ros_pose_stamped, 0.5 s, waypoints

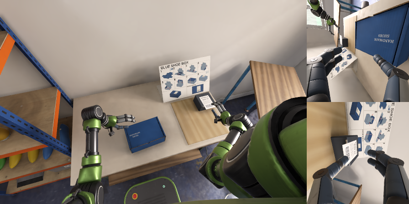R 479 -566 137, 94 5 -33, 33 5 94, 46, tips 0 -32 146, 12 31 147, -12 31 147. L 494 16 199, -5 -85 -53, 3 53 -85, 76, tips 0 47 145, 12 -46 147, -12 -46 146. Base. Head -16 56. Camera 101 -21 972, 54 -15 -83, -28 -96 0
right_pose: {position: {x: 0.4794, y: -0.5662, z: 0.1374}, orientation: {x: 0.550, y: 0.602, z: 0.414, w: 0.405}}
right_gripper: {position: 0.0457}
right_thumb: {thumb_x: 0.0000, thumb_y: -0.0318, thumb_z: 0.1457}
right_index: {index_x: 0.0115, index_y: 0.0312, index_z: 0.1465}
right_middle: {middle_x: -0.0115, middle_y: 0.0308, middle_z: 0.1466}
left_pose: {position: {x: 0.4935, y: 0.0155, z: 0.1986}, orientation: {x: -0.024, y: -0.873, z: 0.486, w: 0.014}}
left_gripper: {position: 0.0755}
left_thumb: {thumb_x: 0.0000, thumb_y: 0.0470, thumb_z: 0.1454}
left_index: {index_x: 0.0115, index_y: -0.0457, index_z: 0.1467}
left_middle: {middle_x: -0.0115, middle_y: -0.0456, middle_z: 0.1465}
base: {forward: 0.0000, left: 0.0000, turn_left: 0.000}
head: {pan: -0.281, tilt: 0.977}

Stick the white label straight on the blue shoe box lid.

right_pose: {position: {x: 0.4808, y: -0.5768, z: 0.1315}, orientation: {x: 0.573, y: 0.572, z: 0.412, w: 0.418}}
right_gripper: {position: 0.0458}
right_thumb: {thumb_x: 0.0000, thumb_y: -0.0316, thumb_z: 0.1458}
right_index: {index_x: 0.0115, index_y: 0.0309, index_z: 0.1465}
right_middle: {middle_x: -0.0115, middle_y: 0.0310, middle_z: 0.1466}
left_pose: {position: {x: 0.4936, y: 0.0155, z: 0.1986}, orientation: {x: -0.024, y: -0.873, z: 0.486, w: 0.014}}
left_gripper: {position: 0.0762}
left_thumb: {thumb_x: 0.0000, thumb_y: 0.0466, thumb_z: 0.1453}
left_index: {index_x: 0.0115, index_y: -0.0461, index_z: 0.1467}
left_middle: {middle_x: -0.0115, middle_y: -0.0458, middle_z: 0.1465}
head: {pan: -0.279, tilt: 0.978}
